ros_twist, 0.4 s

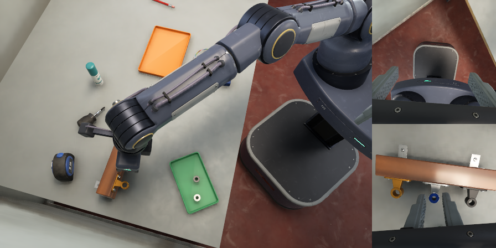R 724 -279 91, 13 -12 -98, -64 -76 0, 25. L 374 44 330, 0 0 -100, 0 -100 0, 110. Camera 731 -62 743, -24 -29 -93, -79 61 2

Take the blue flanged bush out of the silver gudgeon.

right_twist: {linear: {x: 0.006, y: -0.001, z: -0.041}, angular: {x: 0.00, y: 0.00, z: 0.00}}
right_gripper: {position: 0.025}
left_twist: {linear: {x: 0.000, y: 0.000, z: 0.000}, angular: {x: 0.00, y: 0.00, z: 0.00}}
left_gripper: {position: 0.110}
